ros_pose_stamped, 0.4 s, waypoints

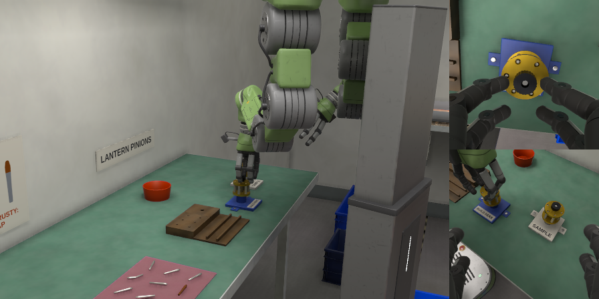R 321 -317 1017, 52 53 -68, 76 -64 8, 126, tips 18 -74 147, 18 74 147, -18 74 147, -18 -74 147. L 375 -97 898, 0 0 -100, 36 -93 0, 33, tips 18 25 146, 18 -24 146, -18 -23 146, -18 22 146. Base. Camera -466 1146 1407, 58 -77 -27, -79 -61 2
right_pose: {position: {x: 0.3207, y: -0.3174, z: 1.0168}, orientation: {x: -0.823, y: -0.401, z: -0.378, w: 0.135}}
right_gripper: {position: 0.1261}
right_thumb: {thumb_x: 0.0184, thumb_y: -0.0738, thumb_z: 0.1467}
right_index: {index_x: 0.0184, index_y: 0.0736, index_z: 0.1467}
right_middle: {middle_x: -0.0184, middle_y: 0.0736, middle_z: 0.1467}
right_ring: {ring_x: -0.0184, ring_y: -0.0736, ring_z: 0.1467}
left_pose: {position: {x: 0.3752, y: -0.0971, z: 0.8985}, orientation: {x: 0.983, y: 0.181, z: 0.000, w: 0.001}}
left_gripper: {position: 0.0329}
left_thumb: {thumb_x: 0.0184, thumb_y: 0.0246, thumb_z: 0.1465}
left_index: {index_x: 0.0184, index_y: -0.0242, index_z: 0.1462}
left_middle: {middle_x: -0.0184, middle_y: -0.0227, middle_z: 0.1456}
left_ring: {ring_x: -0.0184, ring_y: 0.0222, ring_z: 0.1457}
base: {forward: 0.0000, left: 0.0000, turn_left: 0.000}

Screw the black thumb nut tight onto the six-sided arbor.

right_pose: {position: {x: 0.3207, y: -0.3176, z: 1.0167}, orientation: {x: -0.823, y: -0.401, z: -0.378, w: 0.134}}
left_pose: {position: {x: 0.3854, y: -0.1074, z: 0.8980}, orientation: {x: 0.814, y: 0.581, z: -0.001, w: -0.001}}
left_thumb: {thumb_x: 0.0184, thumb_y: 0.0241, thumb_z: 0.1464}
left_index: {index_x: 0.0184, index_y: -0.0237, index_z: 0.1462}
left_middle: {middle_x: -0.0184, middle_y: -0.0238, middle_z: 0.1458}
left_ring: {ring_x: -0.0184, ring_y: 0.0246, ring_z: 0.1465}
base: {forward: -0.0003, left: -0.0006, turn_left: 0.000}
